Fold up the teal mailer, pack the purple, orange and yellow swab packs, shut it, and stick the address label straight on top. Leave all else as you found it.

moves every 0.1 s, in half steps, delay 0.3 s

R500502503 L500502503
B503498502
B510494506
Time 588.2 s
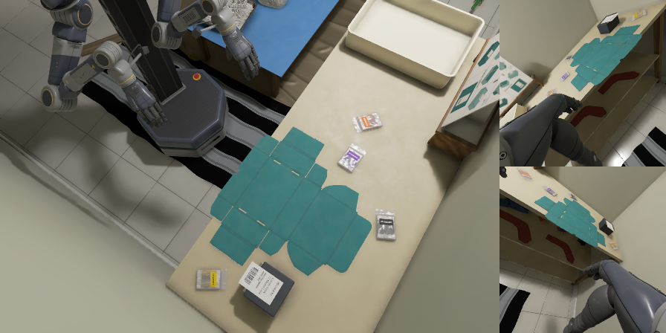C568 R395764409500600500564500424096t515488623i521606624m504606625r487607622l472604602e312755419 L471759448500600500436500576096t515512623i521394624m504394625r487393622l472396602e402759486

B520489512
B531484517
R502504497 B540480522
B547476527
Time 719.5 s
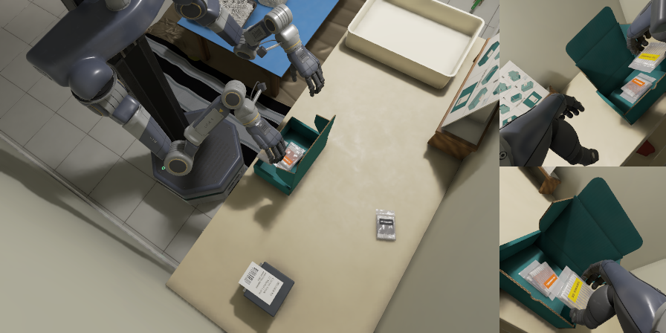C568 R500764368497598479582490443052t515514624i521582625m504582625r487580621l473578609e423763364 L528755425510599490436514575075t515498624i521408626m504408625r487407621l473408608e478772484

R525572503
R510566500
R500552500
R498534501
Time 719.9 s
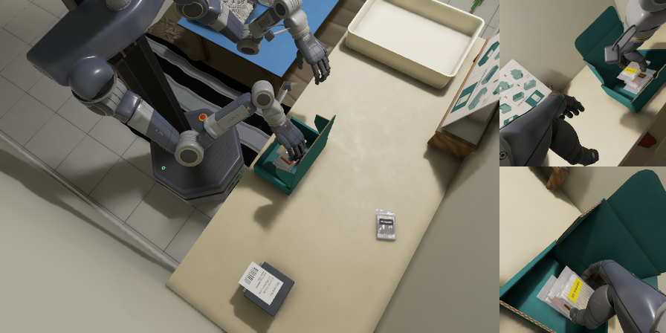C568 R514775373491599488580500440052t515514624i521582625m504582625r487580621l473578609e432757370 L532753433509599489439514578075t515498624i521408626m504408625r487407621l473408608e480770488

hold
R501506502t499511499i500494500m500497500r501499500
Rt500504500i500498500m500499500
Rt500499500i500501500m500501500r500501500l500501500
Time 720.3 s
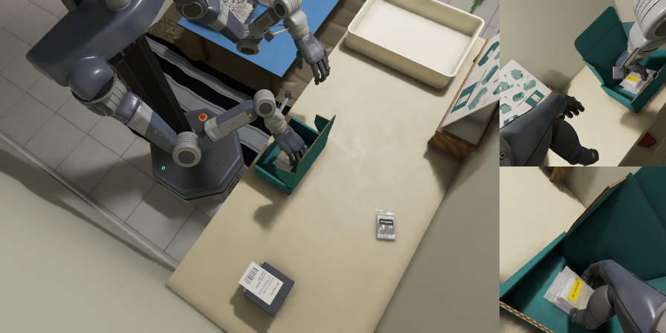C568 R514785373491599489580500440052t515514624i521582625m504582625r487580621l473578609e429760371 L532753433509599489439514578075t515498624i521408626m504408625r487407621l473408608e480770488

Rt500498500i500502500m500502500r499502500l500503500
Rt500497500i500503500m500503500r499504500l500504500
Rt500496500i500504500m500504500r500505500l500505500
Rt500495500r500505500l501506500
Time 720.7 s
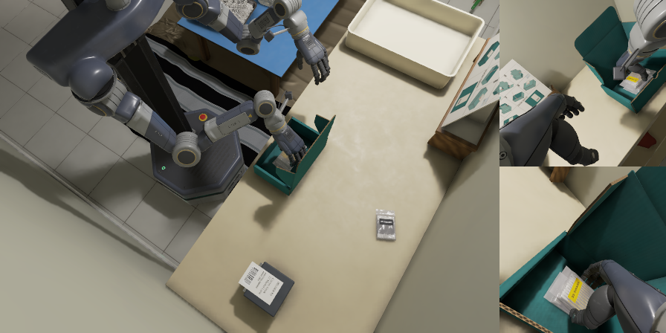C568 R515785373492599489580500440055t515513624i521583625m504583625r488581621l473579609e429761371 L532753433509599489439514578075t515498624i521408626m504408625r487407621l473408608e480770488

hold
hold
Rl500502500
Rl499502500
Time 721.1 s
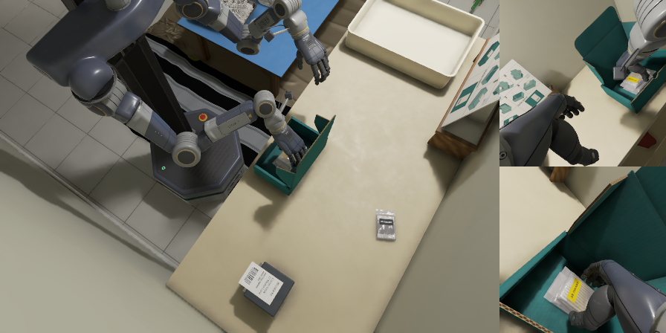C568 R515785373492599489580500440064t515508624i521587625m504587625r487587621l473586609e429761371 L532753433509599489439514578075t515498624i521408626m504408625r487407621l473408608e480770488

Rl499502500
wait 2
R500488503 L497480461493498495500t500491500i500507500m500508500r500509500l500509501
R500468503 L493458421485498491500t500488500i500511500m500512500r500512500l500513501
R498434504 L487446405479498484500t500488500i500511500m500512500r500512500l500512501e527484463
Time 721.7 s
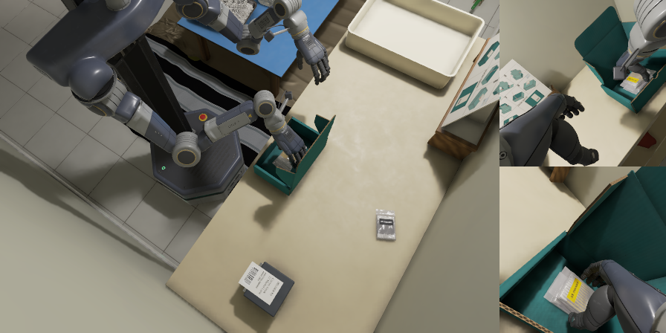C568 R515785373492599489580500440065t515507624i521587625m504587625r487587621l472589609e429761371 L532753433509599489439514578075t515498624i521408626m504408625r487407621l473408608e480770488

R491412505499498498500t500504500i500495500m500496500r500495500l500497500 L486446406477498478500t500489500i500511500m500512500r500512500l499511500
R478432502497488490500t500512500i500487500m500488500r500488500l500489500 L487446410476496473500t500490500i500512500m500512500r500512500l499510500
R466470497496478483500t500512500i500487500m500488500r500488500l500489500 L488446409480492472500t500491500i500512500m500511500r500511500l500504500
R460490492495472478500t500511500i500488500m500488500r500488500l500490500 L487446405485488476500t500492500i500506500m500505500r500505500l500504500
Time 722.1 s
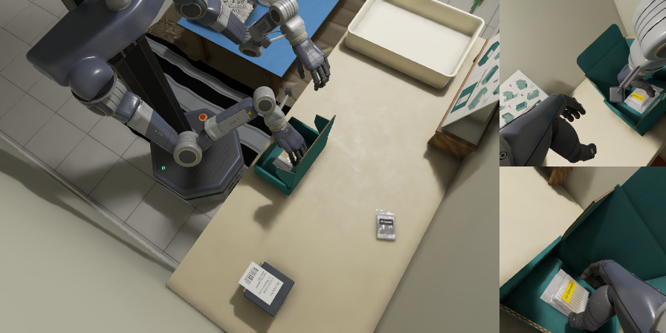C568 R514778373492599489580500440065t515507624i521587625m504587625r487587621l472590609e431758370 L531746419516597481439525575054t515488624i521418626m504419625r487418621l473420609e484768483

R460494489494470477500t500510500i500488500m500488500r500488500l500489500e414554470 L493446403491486479500t500497500i500504500m500503500r500503500
R460496489494470477500t500509500i500494500m500493500r500493500l500490500 L499446403497484490500m500501500
R460496492494470477500t500505500i500495500m500495500r500495500l500496500 L504446404502482499500t501495499i500504499m500503499
R460496492494470477500t500503500m500497500l500497500 L507446404503484507500t500498500i500500499m500501500
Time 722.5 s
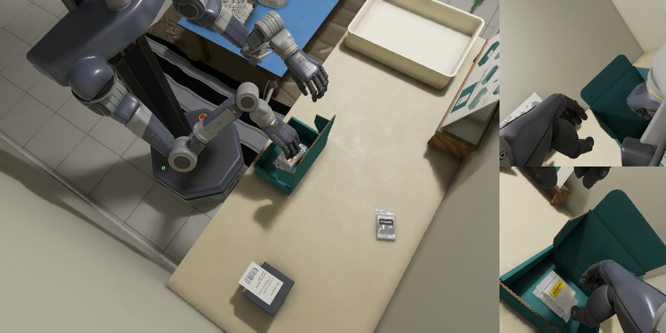C568 R508768372505599486587489453040t515519624i521573625m504574625r487574621l472577609e424763366 L529733397535589469442546567030t515477625i521431626m504431625r487431622l472428609e487766474

R460496489494470477500t500503499i500498500m500498500 L508450406504486515500i500499500
R460498486494470477500t501516496i500492498m500495499 L509466410502488519500
R463500486495470475500t500504499i500498499m500499499 L509484423501490520500
R465504485495472475500t501511497i500494498m500496498 L507498458500494513500
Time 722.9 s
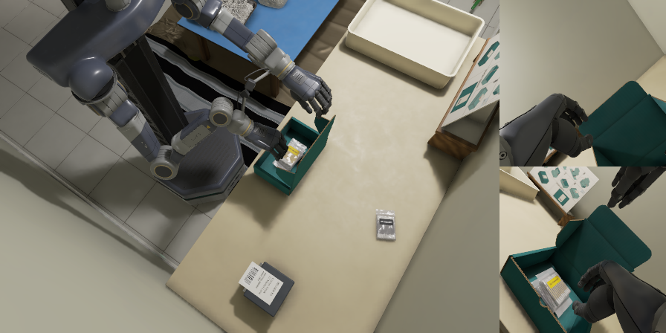C568 R500766369526595485592471474024t515527625i521566625m504566625r487566621l472569610e406773365 L530721375540588474435547560024t515473624i521434625m504434625r487432621l472430609e495751455

R465506482494472477500t500493502i500504501m500502500 L505502491
R465506482494470477500m500502501
R466508481494470477500
R468510477494470477500
